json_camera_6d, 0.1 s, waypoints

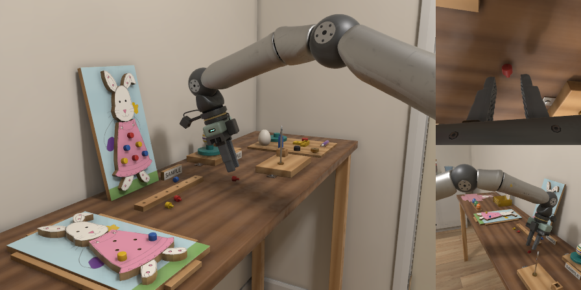R 37 52 1021, 33 94 12, 29 -22 93, 28. Camera 1129, -1 -97 -23
{"arm": {"position": [0.037, 0.052, 1.021], "rotation": [-0.897, 0.272, 0.349, 0.294, -0.222, 0.930], "gripper": 0.028}}

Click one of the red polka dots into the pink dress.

{"arm": {"position": [0.038, 0.055, 1.022], "rotation": [-0.897, 0.272, 0.348, 0.294, -0.222, 0.930], "gripper": 0.028}}
